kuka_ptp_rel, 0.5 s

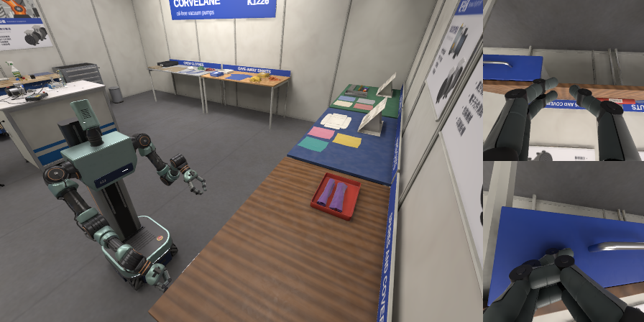R joints 44 -1 51 23 -44 -119, 813 -164 717, 77 28 -57, -35 94 0, 0, tips 0 6 136, 12 -32 61, -12 -32 61. L joints 16 12 130 9 -95 -82, 570 270 857, 77 1 -64, -2 100 0, 17, tips 0 18 146, 12 -16 147, -12 -17 147. Torso joints 513. Base. Camera 1355 -392 1716, -50 68 -55, 81 58 -2

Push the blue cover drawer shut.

R: PTP_REL {A1 1.08, A2 -0.01, A3 -1.95, A4 0.35, A5 0.80, A6 -0.47}
